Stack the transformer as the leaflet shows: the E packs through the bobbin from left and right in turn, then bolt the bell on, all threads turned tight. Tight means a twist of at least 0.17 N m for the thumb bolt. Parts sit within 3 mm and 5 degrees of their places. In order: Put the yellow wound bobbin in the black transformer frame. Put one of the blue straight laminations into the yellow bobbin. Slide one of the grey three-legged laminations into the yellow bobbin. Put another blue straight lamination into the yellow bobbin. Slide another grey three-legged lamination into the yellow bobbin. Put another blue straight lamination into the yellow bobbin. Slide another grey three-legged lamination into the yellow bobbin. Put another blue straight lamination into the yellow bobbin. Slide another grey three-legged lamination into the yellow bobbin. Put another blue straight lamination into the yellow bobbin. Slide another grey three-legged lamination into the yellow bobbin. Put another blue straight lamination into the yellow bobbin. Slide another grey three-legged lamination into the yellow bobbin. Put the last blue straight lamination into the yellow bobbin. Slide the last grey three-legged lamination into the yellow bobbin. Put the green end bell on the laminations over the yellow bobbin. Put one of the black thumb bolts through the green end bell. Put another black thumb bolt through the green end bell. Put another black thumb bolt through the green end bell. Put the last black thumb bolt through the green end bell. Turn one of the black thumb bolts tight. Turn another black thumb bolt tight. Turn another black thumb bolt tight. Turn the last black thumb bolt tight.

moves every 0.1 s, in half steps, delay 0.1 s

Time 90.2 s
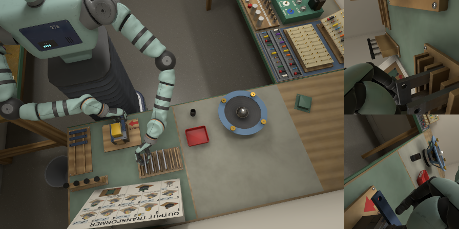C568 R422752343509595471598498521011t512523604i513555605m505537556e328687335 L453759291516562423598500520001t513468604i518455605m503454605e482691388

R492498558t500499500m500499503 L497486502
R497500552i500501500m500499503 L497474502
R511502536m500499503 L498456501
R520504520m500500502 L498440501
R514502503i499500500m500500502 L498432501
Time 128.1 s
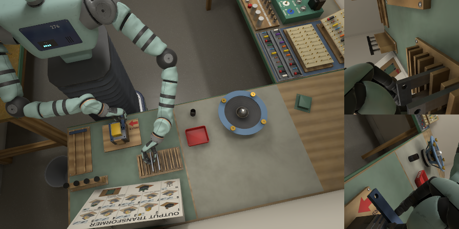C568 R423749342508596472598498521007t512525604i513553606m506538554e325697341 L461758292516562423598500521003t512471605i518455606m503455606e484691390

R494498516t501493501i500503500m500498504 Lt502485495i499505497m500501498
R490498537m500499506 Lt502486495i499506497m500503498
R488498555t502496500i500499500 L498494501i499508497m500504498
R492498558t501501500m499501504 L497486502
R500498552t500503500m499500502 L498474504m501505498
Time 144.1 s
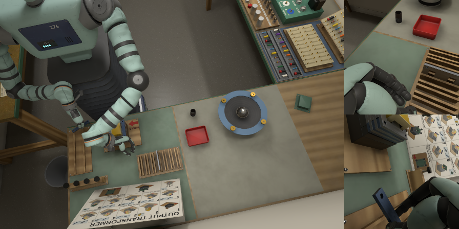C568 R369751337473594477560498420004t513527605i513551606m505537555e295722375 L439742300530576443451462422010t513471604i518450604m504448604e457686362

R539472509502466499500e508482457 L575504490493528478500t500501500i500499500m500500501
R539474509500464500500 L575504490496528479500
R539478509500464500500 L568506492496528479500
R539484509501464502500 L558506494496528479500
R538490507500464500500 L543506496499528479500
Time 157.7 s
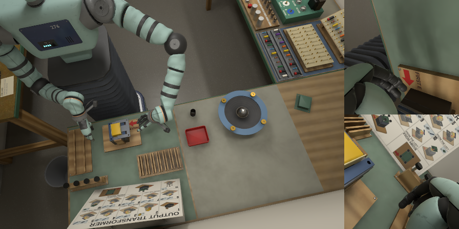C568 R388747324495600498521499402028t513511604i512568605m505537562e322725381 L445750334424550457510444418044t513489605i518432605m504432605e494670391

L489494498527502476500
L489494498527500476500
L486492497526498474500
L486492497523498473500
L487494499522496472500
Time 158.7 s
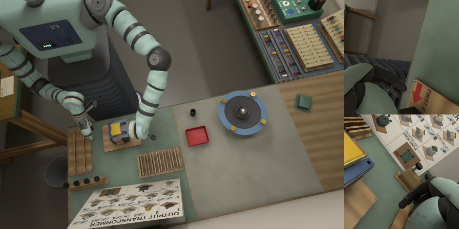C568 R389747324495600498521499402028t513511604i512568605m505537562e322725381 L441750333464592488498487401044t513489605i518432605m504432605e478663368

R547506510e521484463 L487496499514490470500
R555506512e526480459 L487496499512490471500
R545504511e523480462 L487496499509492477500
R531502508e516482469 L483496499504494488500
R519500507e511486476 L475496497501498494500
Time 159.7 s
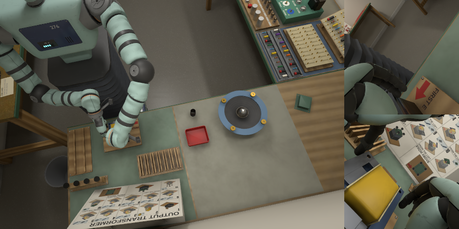C568 R405749327495600498521499402028t513511604i512568605m505537562e330718367 L433749331493600499506500400044t513489605i518432605m504432605e464663357

hold
hold
hold
L496496500
R498498501 L491496501
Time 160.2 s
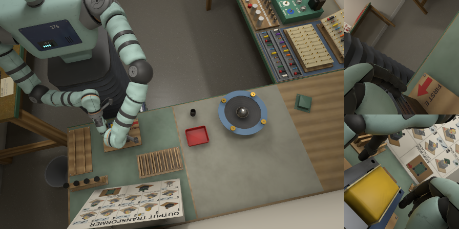C568 R405749328495600498521499402028t513511604i512568605m505537562e330717367 L430750331493600499506500400044t513489605i518432605m504432605e463663357

R501498502e501492487
R502498503e500490481 L496498500
R501498502e499492484 Lm499500500
Re500494486 Lm499501500
R499496503 Lt499501500
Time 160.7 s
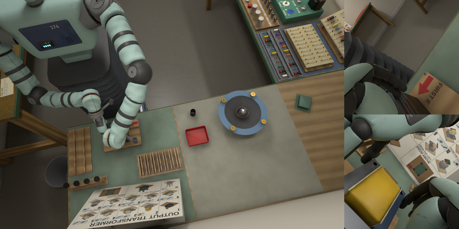C568 R406750328495600498521499402028t512511604i512568605m505537562e330716364 L430750331493600499506500400044t513488605i518432605m504432605e462663356

Ri501500500
R499496506
Ri501499500
Rt502499501
R497498502 Lt499501499
R494498502 L501496502
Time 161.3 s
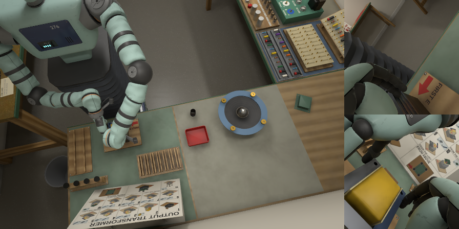C568 R406749328495600498521499402028t512511604i512568605m505537562e329716363 L430750331493600499506500400044t513489605i518432605m504432605e462663356

R494498502 L504496502
R494498502t501500500 L502496503
Rt500500499 Lt500500501
R498496501t499501499 Lt500499501
hold
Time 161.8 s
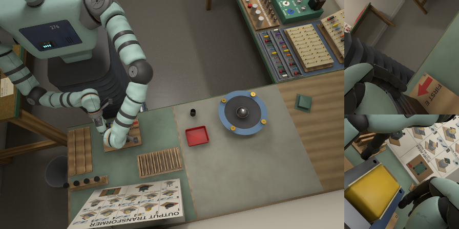C568 R405750328495600498521499402028t514511605i513567605m505537562e328716363 L430749331493600499506500400045t512490604i518432605m503433605e463663357

hold
hold
R488492500 L508492505
R477484498 L515486505499498503500
R465478497 L513482506498488508500
R453472497e463506498 L510482505498478515500t500503500i500497500m500497500
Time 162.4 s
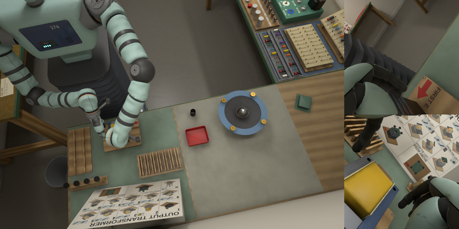C568 R402747327495600498521499402028t513511604i513567605m505537562e327717364 L433748331491600499508499400044t513489605i518432605m503433605e465662357

R436462493501500497500e450508499 L505482504498474520500t500508500i500492500m500492500
R420456489e439510505 L502480503496472519500t500514500i500487500m500486500
R413456482502502499500e437506505 L499478503495470518500t500515500i500486500m500486500
R411462476e435500499 L500476504495470518500
R412470466500500500500e431492492 L500476504495468518500
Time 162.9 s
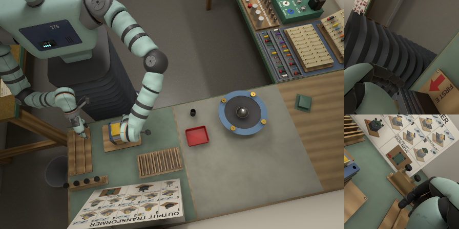C568 R384738324497600499521499402028t513511604i513567605m505537562e312719365 L433743331477597492532499405069t512502605i518420606m503420605e477662366

R414476458502500499500e429486489 L499478503495468515500
R415480452502502499500e429480486 L502478503495468515500
R417484448499502498500e428474484 L506480506496466512500
R429488453 L513484506496466512500
R444490464502500499500 L519486507496468512500
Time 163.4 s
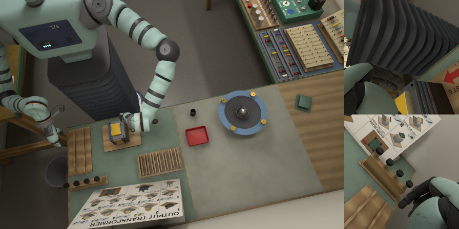C568 R359732311499600499520499402028t513511604i513567605m505537562e292715362 L435737332468592477562502422078t512506605i518415605m503416605e488662378

R465492479 L526490507495466510500
R485494491500502500500 L534492509495466508500
R494496499 L540494507495466508500
L540494507495466508500
R498498501 L539494509497464507500
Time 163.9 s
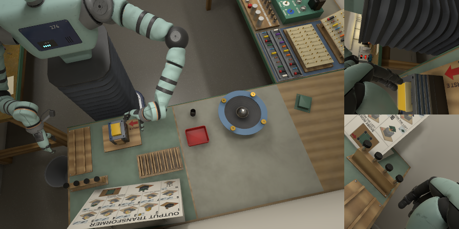C568 R353731307500600500520500402028t513511604i513567605m505537562e285712361 L444736333470588463584506446078t512506605i518415605m503416605e496662392

L536494508499464506500
L538496507499466506500
L538496507498466504500
L538494507499464503500
L538494507500464504500
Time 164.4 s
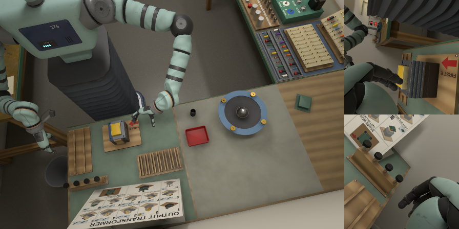C568 R353731307500600500520500402028t513511604i513567605m505537562e285711361 L455735334481586453597509478078t512506605i518415605m503416605e501660405

L539494509500466504500
L538494507501466502500
L537494505501464502500
L535494506502464503500
L536494508504464502500
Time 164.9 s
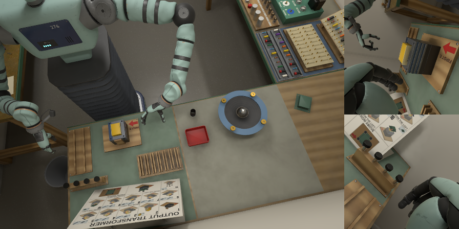C568 R353731307500600500520500402028t513511604i513567605m505537562e285711361 L467734335495586450598513512078t512506605i518415605m503416605e503657415

L538494507506464501500
L537494505506466501500
L537492505507466503500
L538492504507466503500
L538494504507466503500
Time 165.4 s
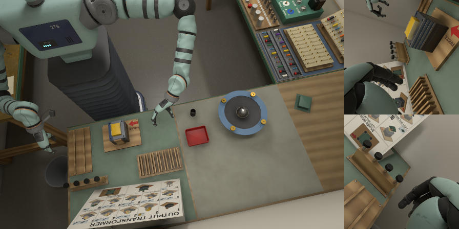C568 R353731307500600500520500402028t513511604i513567605m505537562e285711361 L479733336509589456588513545078t512506605i518415605m503416605e504652421

L537492505508466502500
L535492503509466504500
L538492504509466504500
L538494504511466502500
L538494504512466504500
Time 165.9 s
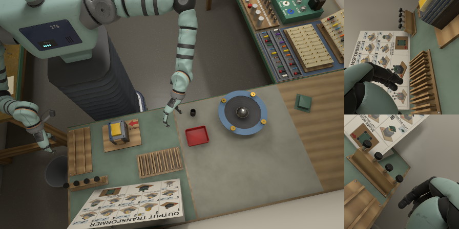C568 R353731307500600500520500402028t513511604i513567605m505537562e285711361 L490732338519593469568511573078t512506605i518415605m503416605e503647422

L537494502513466506500
L535494503513468506500
L533494503513470506500
L525494503513472506500
L515494502512476504500
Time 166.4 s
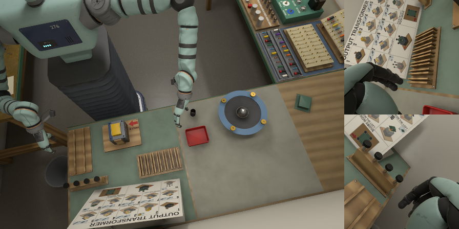C568 R353731307499600500520500402028t513511604i513567605m505537562e285711361 L500732338520597487542504591078t512506605i518415605m503416605e502637415

L507496503507486500500
hold
hold
L498496501
L498496501500500500500
B500502500
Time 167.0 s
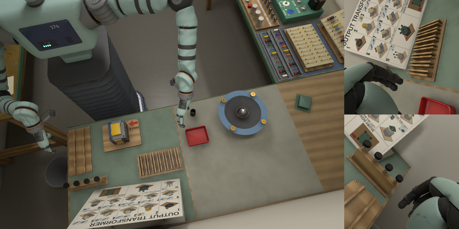C568 R353731307500600500520500402028t513511604i513567605m505537562e285712361 L502731339520598493534500594078t512506605i518415605m503416605e500633410

B500506500
B500512500
B500519500
B500527500
B500533500
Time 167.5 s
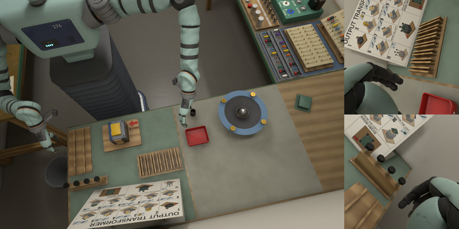C568 R356731307500600500520500402028t513511604i513567605m505537562e290711362 L506731339520598493534500594078t512506605i518415605m503416605e505633411

B500538499
B499544499
B499549500
B500553500
B500557500
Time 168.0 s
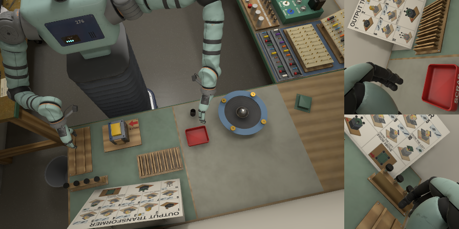C568 R376731312500600500519500402028t513511604i513567605m505537562e312711367 L526731343520598493534500594078t512506605i518415605m503416605e528633416

B500561499
B500565499
B499567500
B499569500
B500570499
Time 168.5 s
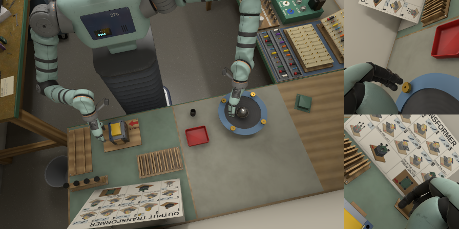C568 R413731319500600500519500402028t513511604i513567605m505537562e346711374 L563731351520598493534500594078t512506605i518415605m503416605e562633423

B500570499
B499570500
B499570500
B500569499
B500567499
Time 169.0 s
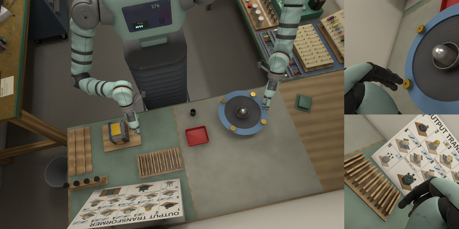C568 R448731327500600500519500402028t513511604i513567605m505537562e384711382 L598731358519598493534500594078t512506605i518415605m503416605e600633430

B500564500
B500560500
B500557500
B499553499
B499548499
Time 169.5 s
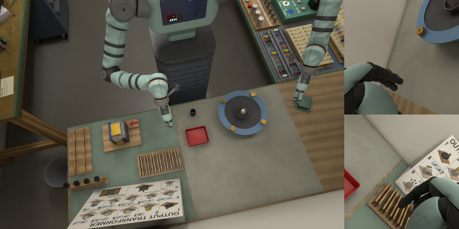C568 R487731334499600500519500402028t513511604i513567605m505537562e419711389 L636732365519598493534500594078t512506605i518415605m503416605e635633437

B500542500
B500537500
B500531500
B500525500
B500519500
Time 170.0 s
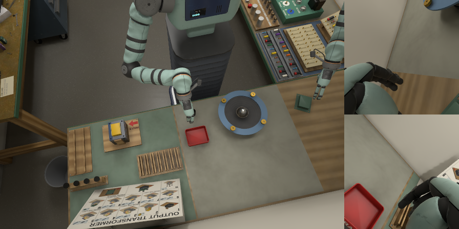C568 R507731339499600500519500402028t513511604i513567605m505537562e441711394 L657732369519598493535500594078t512506605i518415605m503416605e657632441

B500512500
B500505500
hold
hold
hold
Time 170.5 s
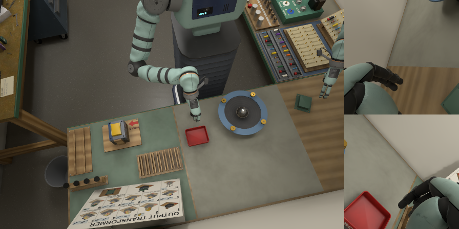C568 R514731340499600500519500402028t513511604i513567605m505537562e446711395 L664731371519598493535500594078t512506605i518415605m503416605e663632442

hold
hold
L499510503
L497524502
L494546502
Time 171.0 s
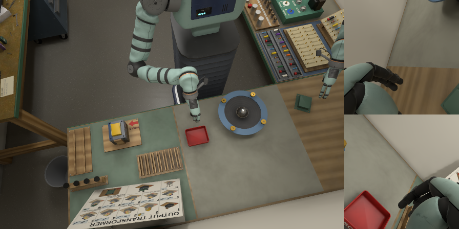C568 R514731340499600500519500402028t513511604i513567605m505537562e447711395 L664733371519598493535500594078t512506605i518415605m503416605e663634442

L491568501
L492582503
L492584503
L493580504
L493570504500498500500
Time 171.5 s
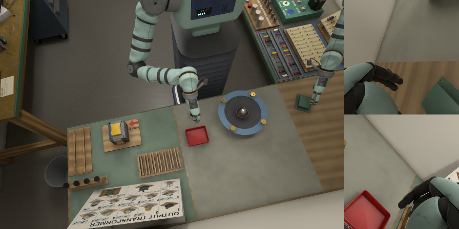C568 R514731340500600500519500402028t513511604i513567605m505537562e447711395 L662752371519598493535500594078t512506605i518415605m503416605e664651440

L495548503
L494528502
L494512502
hold
L498496501
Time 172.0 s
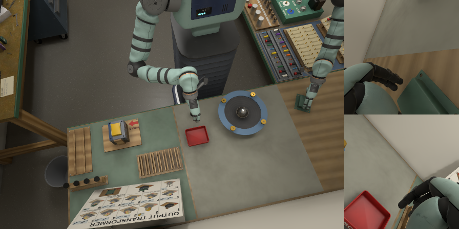C568 R514731340500600500519500402028t513511604i513567605m505537562e447711395 L662765371519598493534500594078t512506605i518415605m503416605e663664440

hold
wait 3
L497494499
hold
hold
hold
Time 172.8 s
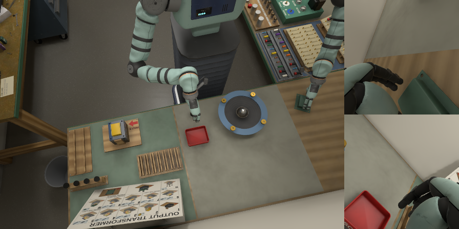C568 R514731340500600500519500402028t513511604i513567605m505537562e447711395 L662765371519598493534500594078t512506605i518415605m503416605e663663439

Rt500499501i500502501m500500501
Rt500494501i501507501m499501510
Rt500487501i504511501m499512529
Rt500482499i505517499m499531539
Rt500484498i505515498m501548531
Ri504510498m501538515
Rm501523502
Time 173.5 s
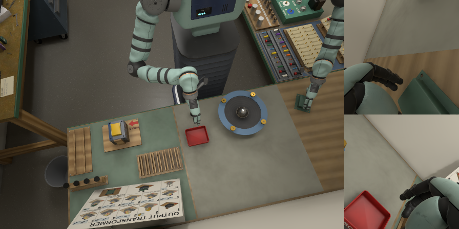C568 R514731340500600500519500402060t513496605i517583606m504554598e447711395 L662765371519598493534500594078t512506605i518415605m503416605e663663439

Rm501511499
hold
Rt500505501i500495501m500493500 L498500501
Rt500510501i500489501m500487500 L498506501
Rt500514501i500487501m500488500 L498514501
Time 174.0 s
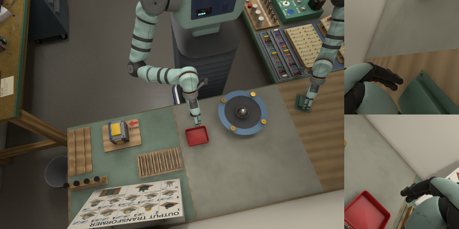C568 R514731340500600500519500402081t513491604i520588605m506587605e447711395 L662765371519598493534500594078t512506605i518415605m503416605e663664439

Rt500512500i500488500m500488500 L498518501
Rt500511500i500489500m500488500 L499516503499502498500t500495500i500505500m500505500
Rt500512500i500489500m500488500 L497508502
Rt500511500i500490500m500495500 Li500505500m500505500
Rt500504500i500495500m500496500 Lt500497500i500504500m500505500
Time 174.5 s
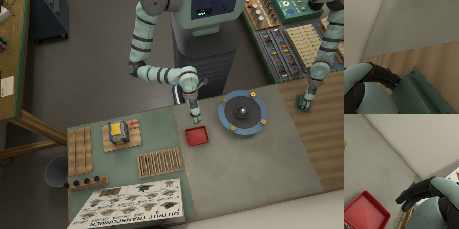C568 R514731340500600500519500402046t513509605i520569606m505566605e447711395 L662770371520598493535500594070t513502605i518419605m503419605e662669440

Rt500503500i500497500 Lt500501500i500505500m500505500
Ri500498500m500498500 Lt500496500i500502500m500501500
Rt500509499i500494499m500495499 Lt500486501i500506501m500502500
Rt500502500i500498500m500499500 Lt501477501i499510501m500504500
Ri500501500m500501500 Lt501477500i499513501m500506500
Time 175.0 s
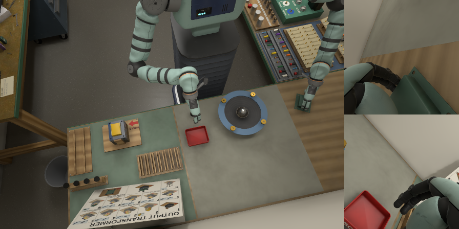C568 R514731340500600500519500402032t513517605i520561605m505561605e447711395 L662770371520598493535500594067t513501604i518422605m503422605e662669440

Rt500497500 Li499515500m501508499
L498494501
L498490501t500480499i500515500
L498476501
L498454501
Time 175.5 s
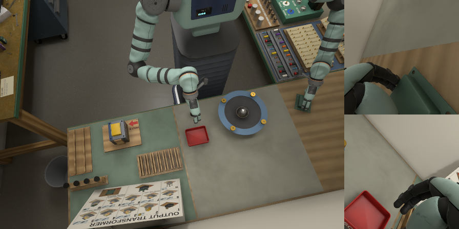C568 R514731340500600500519500402033t513517604i520562605m505562605e447711395 L662769371520598493535500594065t513499605i518422606m504422605e662668440

L497430502497496502500
L498410504489490505500
L498402504485486507500
Re502500499 L495400503485482510500e506438539
L484410501483482511500e502446537
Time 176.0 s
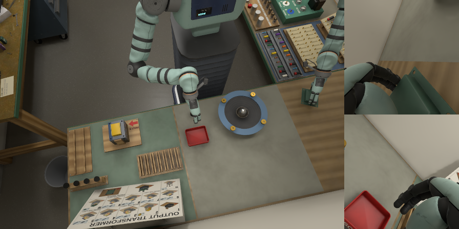C568 R514731340500600500519500402033t513517604i520562605m505562605e447711395 L662750371517598487528507596065t512500605i518423606m504422605e665653446

L466424498483480511500e499458529
L446442497486480511500e498472511
L427462494488480510500
L414474491490478511500
L402484491493476512500t502478500i499513500m499507500
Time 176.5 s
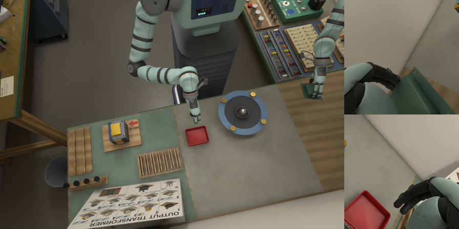C568 R514731340500600500519500402033t513517604i520562605m505562605e447711395 L650732370511596476507523597065t512500605i518423606m504422605e665642451

L398488492495476510500
L398490492498476511500
L396490490500476512500e489538431
L398490489505476508500e480540416
L397488487510478505500e468542404
